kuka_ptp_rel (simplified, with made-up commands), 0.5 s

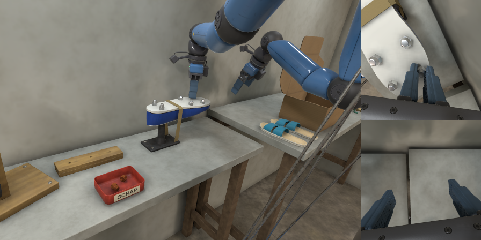R joints 25 -10 122 0 -84 156, 432 -383 193, 43 -21 -88, -7 -98 20, 94. L joints -41 46 42 0 -88 -101, 536 -176 165, 0 0 -100, 63 -78 0, 15. Torso joints 760. Camera 36 544 431, 55 -73 -40, -77 -64 10

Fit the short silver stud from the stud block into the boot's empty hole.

R: PTP_REL {A1 0.09, A2 0.04, A3 -0.07, A4 0.06, A5 0.01, A6 -0.07}
L: PTP_REL {A1 -0.11, A2 0.26, A3 -0.53, A4 -0.03, A5 0.22, A6 -12.28}
L: GRIP(25.6)
